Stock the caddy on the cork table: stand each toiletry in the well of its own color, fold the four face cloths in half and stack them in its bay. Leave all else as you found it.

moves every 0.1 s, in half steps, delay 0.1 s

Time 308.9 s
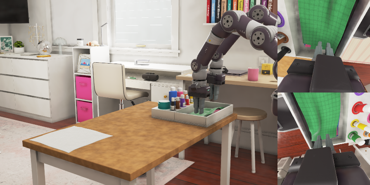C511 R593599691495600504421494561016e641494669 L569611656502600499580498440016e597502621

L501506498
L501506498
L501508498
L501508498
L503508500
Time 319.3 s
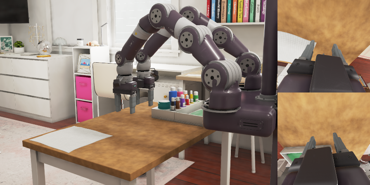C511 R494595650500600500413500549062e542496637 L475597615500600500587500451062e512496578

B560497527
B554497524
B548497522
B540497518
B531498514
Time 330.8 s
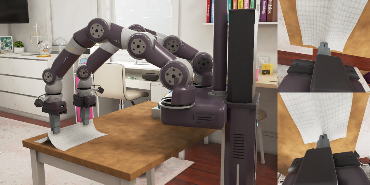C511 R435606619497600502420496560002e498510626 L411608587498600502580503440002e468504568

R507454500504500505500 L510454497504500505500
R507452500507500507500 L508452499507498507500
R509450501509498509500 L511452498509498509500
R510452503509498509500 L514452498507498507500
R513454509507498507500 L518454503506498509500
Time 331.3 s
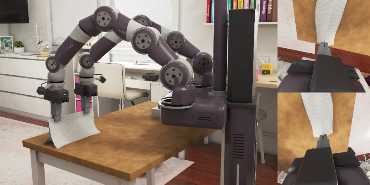C511 R437595620491599506420490559002e502502625 L413596587493600506580510441002e473496566

R514456515507498507500 L522456511506498509500
R518460523505498506500 L526462516505498506500
R521466529505494506500 L528466522505494506500
R522472538504490505500 L532472530504490505500
R524474542505488503500 L536474535502488504500
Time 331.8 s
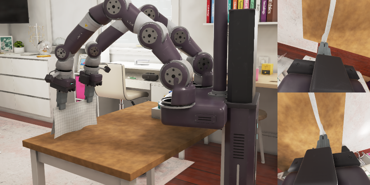C511 R440584625484598510419481556002e510492627 L418585591485598511581518444002e483486565

R526476546503488502500 L538478539503488502500
R525478547503490502500 L540478541503488502500
R526478546503490502500 L538480539503490502500
R526478546503490502500 L538480539502490501500
R526478546502490504500 L538480539502490501500
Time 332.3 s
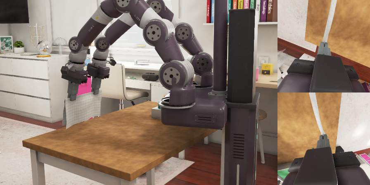C511 R446577637480597510415478547002e518484633 L427579601481598511585522453002e492481568

R525480545502490501500 L538478539503490502500
R521480539502490501500 L535480534503490502500
R520482534503492502500 L531484529502492501500
R518486527503494502500 L525488523502494501500
R512490521502494501500 L520490517502494501500
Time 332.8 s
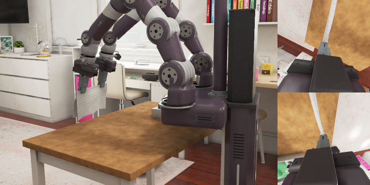C511 R453571650477597510411475539002e527478639 L437573612478597510589524461002e501477571

R508494513 L515494510
R507496507 L510496507
hold
hold
hold
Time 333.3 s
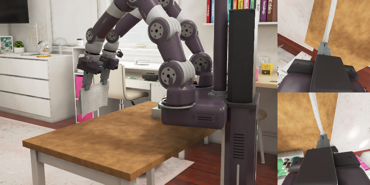C511 R454570653476597509411475537002e528478640 L439571615477597510590525463002e502477572

hold
hold
hold
R503500495 L503502495
hold
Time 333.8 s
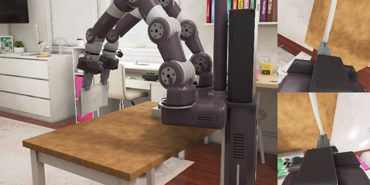C511 R454570653477597509411475537002e528478640 L439571615477597510590525463002e502477572

hold
hold
hold
hold
B496500498
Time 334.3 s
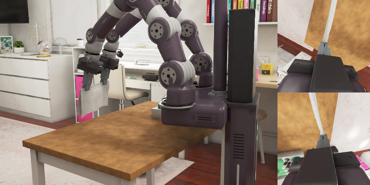C511 R454570653477597509411475537002e528477640 L439571614477597510590525463002e502477572

B487501494
B475503488
B462504483
L501500488502498501500 B451505479
R498502489 L498502489 B444506474
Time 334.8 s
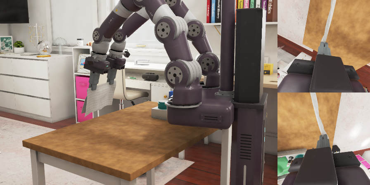C511 R467570652477597510412475540002e543478634 L451571614478597511588525460002e514477567

B440508469
R494510508500500500500 B434509466
B433509466
B435508468
B438507470
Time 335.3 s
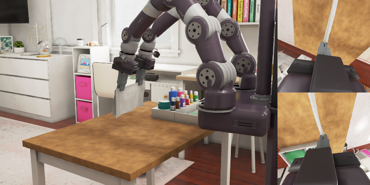C511 R500570645478597513417474549002e569479624 L480571609479597513584525452002e534479560

B442506472
B450506476
B460505481
B471503486
B482502491
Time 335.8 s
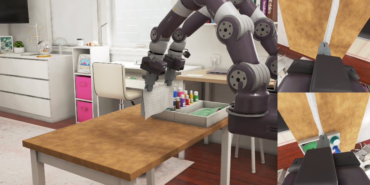C511 R532569635479597515422474557002e600479607 L509571602480597515579525444002e558479548

B493500496
B499492499
B499481501
B497469501
B496458500
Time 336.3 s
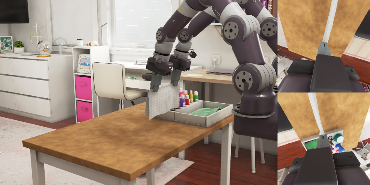C511 R537570638480597515422475557002e606479611 L513572604481597516578525443002e564479552

B495448499
B494441500
B494436500
B494433500
B493432500
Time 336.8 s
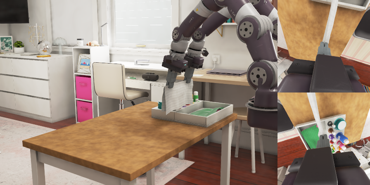C511 R558570660479597515422474558002e627479634 L534571627480597516578525443002e585479575

B493433500
B494437500
B495443500
B495451500
B496460500
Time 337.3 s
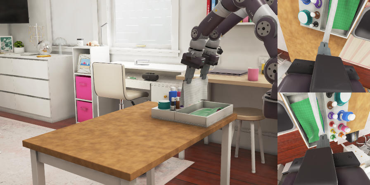C511 R580570685479597515422474558002e648479658 L557571651480597515578525443002e606479598

B497471500
B498484500
hold
hold
hold
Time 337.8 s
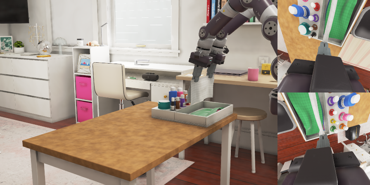C511 R587570692479597515422474557002e654479663 L564571659480597515578525443002e612479604

hold
hold
hold
hold
hold
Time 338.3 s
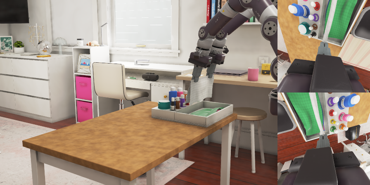C511 R587570692479597515422474558002e654479663 L564571659480597515578525443002e612479604

hold
hold
hold
hold
hold
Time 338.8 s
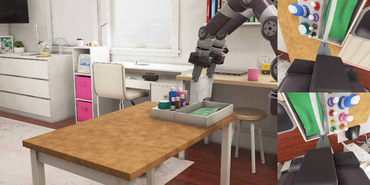C511 R587570692479597515422474557002e654479663 L563571659480597515578525443002e612479604

hold
hold
hold
hold
hold
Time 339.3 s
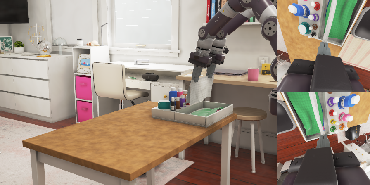C511 R587570692479597515422474557002e654479663 L563571659480597515578525443002e612479604

hold
hold
hold
hold
R502502501 L500502500
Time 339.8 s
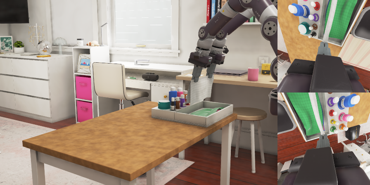C511 R587570692479597515422474557002e654479663 L563571659480597515578525443002e612479604

R500504503 L500504503
R497508505 L498508506
R494512508 L494512508
R494516513 L492516511
R492518514 L490518515
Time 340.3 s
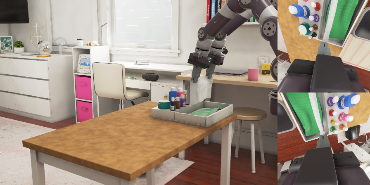C511 R586571694479597515422475558002e652481665 L562573660480597515578525443002e610480606

R490522517502502501500 L489522519500502503500
R488524521 L488524521
R489524519 L488524521
R488520516 L489522519
R491520513 L491520513
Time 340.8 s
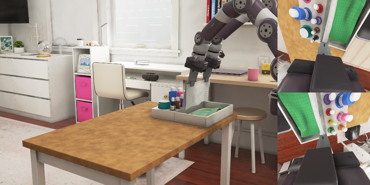C511 R583577698480597516423474558002e647485668 L559579666480597515577525442002e606485612

R496518509 L494518508502502501500
R498518506 L497516505
R498518503 L498518503
R499520502500502500500 L499520502
R500520500 L500520500
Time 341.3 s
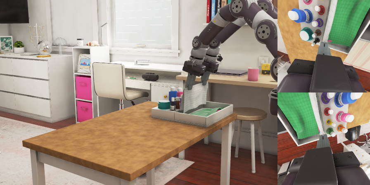C511 R581582701479597516423474558002e644488670 L557583668480597516577526442002e604488614

R501520498 L501520498
R502518497 L503520500
R505518496 L504518498
R508518496 L506518495
R510516493 L511516491
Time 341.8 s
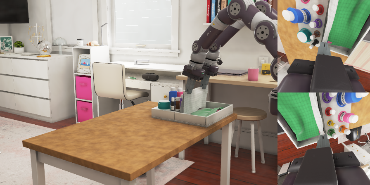C511 R581586700479597516423474559002e643490670 L558588668480597516577526442002e603490616

R514514490 L514512490
R516512487502500501500 L515510489500500503500
R516510487 L515512489
R516512487 L516512487
R515512489 L515512489
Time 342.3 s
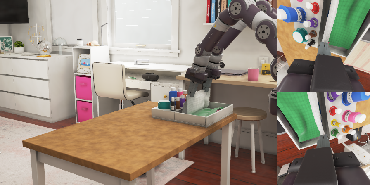C511 R585590698479596517423473558002e644489669 L561591665478596516577527442002e605489615

R515512489500500503500 L515514489
R514512488 L515514489502500501500
R516514487 L516514487
R516514487502500501500 L516514487
R516514487 L516516487502500501500
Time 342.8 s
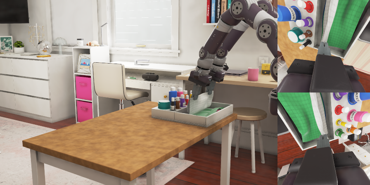C511 R589593695478596517424472558002e645488668 L565595662478596517577528442002e606489615

R516514487502500501500 L515514489
R516516487 L515514489500500503500
R515516489500500503500 L515516489500500503500
R515516489 L515516489
R515514489503500502500 L516516487502500501500
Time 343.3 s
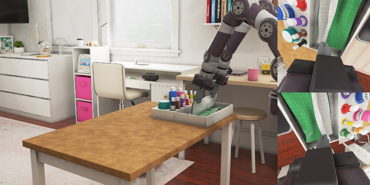C511 R592597692476596518424470558002e645488667 L568598659476596518576529442002e607489615

R515516489 L515516489503500502500
R516516487 L515516489
R515518489500502503500 L515516489500502503500
R515518489 L515518489500500503500
R515518489500500503500 L515518489
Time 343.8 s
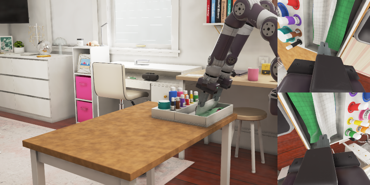C511 R596601690475595519425468558002e646490666 L572602657475595519575532442002e609491614

R514518488503500502500 L515518489503500502500
R514518488503500502500 L514518490
R514516488 L514518490
R514518490 L513518492500500503500
R513518492 L510518493
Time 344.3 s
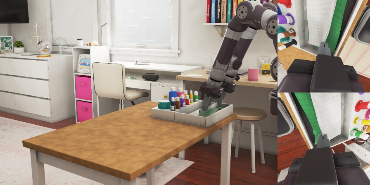C511 R599605687473594521425466557002e649493664 L575606654473594521575534443002e612494612

R510516493 L509516491
R509514491 L509514491
R506512495 L506512495
L505508496
R503504500
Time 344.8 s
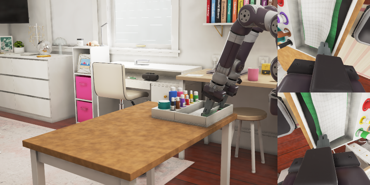C511 R601608686473594521425466557002e650496663 L577610653473594521575534443002e613497610

hold
R501502498
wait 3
R503502500 L502502501
R502502501
hold
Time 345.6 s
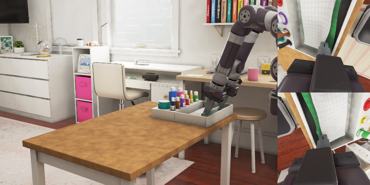C511 R601608686473594521425466557002e650496663 L577610653473594521575534443002e613497610

hold
hold
R501502498502500501514 L500502500500500500514
hold
hold
hold
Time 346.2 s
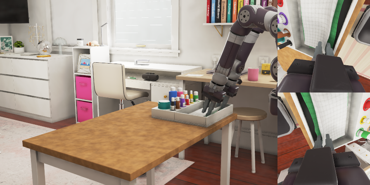C511 R601608686473594521425466557016e650496663 L577610653473594521575534443016e613497611

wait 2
R505500496 L505500496
R507498493 L507498493
R511496491 L511496491
R513494489 L513492489
R511490491 L511490491
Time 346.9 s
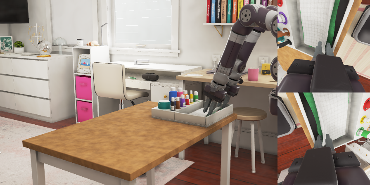C511 R602607685473594521425466557016e651496662 L578609652473594521575534443016e614497610

R509486491 L510488493500500497500
R509486491498500499500 L510486493
R510488493 L510486493
R509486494498500499500 L510486493
R509484494 L510486493498502499500
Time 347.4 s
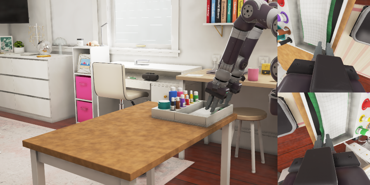C511 R604603683473594520425466557016e654492661 L581605650474594520575533443016e615492608

R507482493498500499500 L507482493497500498500
R507478493498500496500 L507478493498500496500
R507476493498500496500 L509476494498500496500
R510474493498500496540 L510474493498500496540
R516472492496500495540 L514472488495500497540
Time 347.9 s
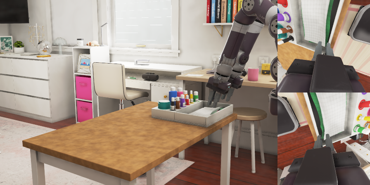C511 R607596681476595519424469558037e655484661 L583598649477595519576530442037e616484607

R520470489496500495540 L517470483496500495540
R525466486496500495538 L521466478496500495538
R530458482495500494500 L524462473495500494500
R534454480495500494500 L529456474495500494500
R533456482495500494500 L529454474495500494500
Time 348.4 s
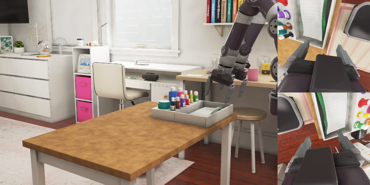C511 R613586678481597515423476559094e663475658 L588588643481597515577524441094e620476600

R530458482495500494500 L526458474495500494500
R526462484495500494500 L521464478495500494500
R521470488496500495500 L517470483496500495500
R517478490498500496500 L515478486498500496500
R512484494 L510486490
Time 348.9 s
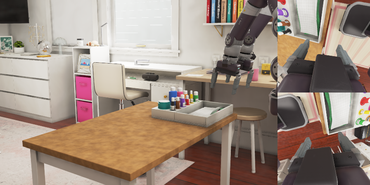C511 R620577674485598511422481560094e673470655 L593578638486598512578518440094e626471591

R508492496 L506492492498500499500
R504498498 L502496497
R503500500
hold
hold
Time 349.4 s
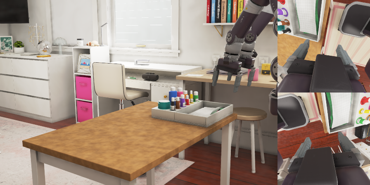C511 R621575674485598511422482560094e675470654 L594577637486598511578517440094e627470590

hold
hold
hold
hold
hold
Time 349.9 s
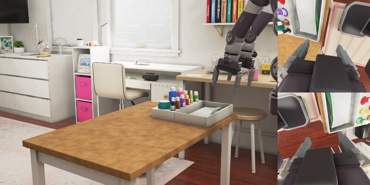C511 R621575674485598511422482560094e675470654 L594577637486598511578517440094e627470590

hold
hold
hold
hold
hold
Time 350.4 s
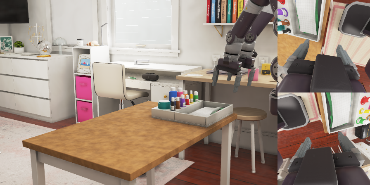C511 R621575674485598511422482560094e675470654 L594577637486598511578517440094e627470590

done
